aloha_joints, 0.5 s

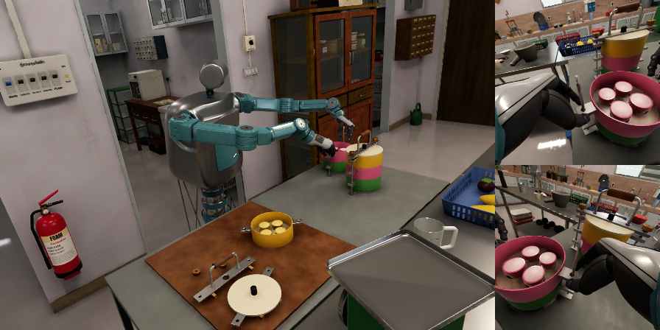R joints 90 -8 -91 61 45 -54 99, 612 176 116, 5 50 -87, 99 -11 0, 13, tips 15 28 124, 15 66 125, 7 45 63. L joints 73 53 -54 56 104 -60 -8, 635 387 117, -5 -50 -86, -99 11 0, 13, tips 16 -27 124, 17 -66 125, 6 -45 63. Torso joints 255. Base. Camera 1061 -1262 714, -50 78 -38, 86 50 -11
[1.270, 0.929, -0.942, 0.976, 1.815, -1.040, -0.134, 0.14, 0.016, -0.027, 0.124, 0.017, -0.066, 0.125, 0.006, -0.045, 0.063, 1.575, -0.135, -1.591, 1.066, 0.785, -0.939, 1.730, 0.13, 0.015, 0.028, 0.124, 0.015, 0.066, 0.125, 0.007, 0.045, 0.063, 0.255, 0.000, 0.000, 0.000]

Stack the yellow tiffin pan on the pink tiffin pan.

[1.390, 0.939, -0.927, 0.953, 1.785, -1.164, -0.093, 0.24, 0.015, -0.020, 0.124, 0.016, -0.073, 0.125, 0.006, -0.044, 0.073, 1.661, -0.080, -1.531, 1.165, 0.857, -1.037, 1.703, 0.24, 0.015, 0.020, 0.124, 0.015, 0.074, 0.125, 0.007, 0.043, 0.073, 0.254, 0.000, 0.000, 0.000]
